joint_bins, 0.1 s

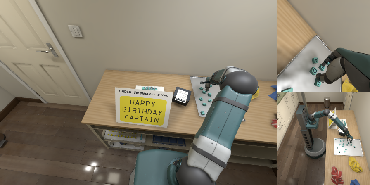R joints 26 51 78 15 -20, 686 -304 64, -7 -19 -98, 98 -18 -4, 16, tips 15 25 124, 15 69 125, 6 43 74. Torso joints 620. Base. Camera 16 182 747, 63 7 -77, 12 -99 0

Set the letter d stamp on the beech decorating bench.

128 129 128 127 128 44 128 128 128 128 128 128 128 128 128 128 128 128 128
